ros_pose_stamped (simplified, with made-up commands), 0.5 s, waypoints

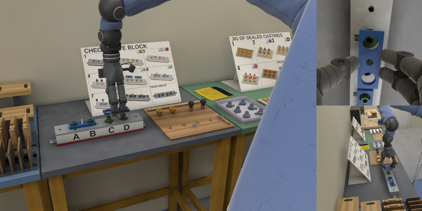R 739 4 96, -3 1 -100, -93 38 3, 28, tips 0 -26 176, 15 25 178, -15 25 178. Camera -52 579 520, 65 -65 -39, -71 -70 0
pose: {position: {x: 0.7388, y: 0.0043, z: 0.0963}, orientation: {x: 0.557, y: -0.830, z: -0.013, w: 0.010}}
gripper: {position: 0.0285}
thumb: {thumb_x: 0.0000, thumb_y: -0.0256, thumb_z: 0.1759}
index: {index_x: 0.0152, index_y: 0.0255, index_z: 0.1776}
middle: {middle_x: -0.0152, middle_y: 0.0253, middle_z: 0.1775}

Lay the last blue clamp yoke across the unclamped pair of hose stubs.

pose: {position: {x: 0.7399, y: 0.0052, z: 0.0880}, orientation: {x: 0.557, y: -0.830, z: -0.020, w: 0.015}}
gripper: {position: 0.0139}
thumb: {thumb_x: 0.0000, thumb_y: -0.0098, thumb_z: 0.1704}
index: {index_x: 0.0152, index_y: 0.0126, index_z: 0.1737}
middle: {middle_x: -0.0152, middle_y: 0.0125, middle_z: 0.1736}
